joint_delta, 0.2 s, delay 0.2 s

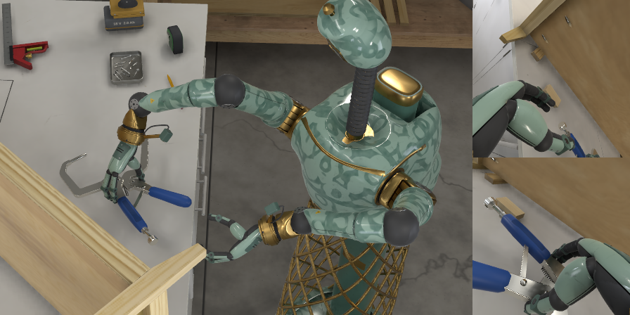R joints 137 3 -50 89 -102 60 104, 451 -328 73, -1 22 -98, 100 -1 -1, 68, tips 13 -1 105, 18 80 106, 3 80 106. L joints 131 23 55 121 -157 -36 -126, 446 -63 153, 34 -94 0, -75 -27 61, 53, tips 13 -7 105, 17 -72 105, 4 -72 105. Torso joints 648. Camera 1119 679 1450, -49 -48 -73, -72 70 2

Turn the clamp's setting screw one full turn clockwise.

R470519533563568412453485t503536496i500475500m500488499 L502501500501501500500501t500500500i500500500m500500500
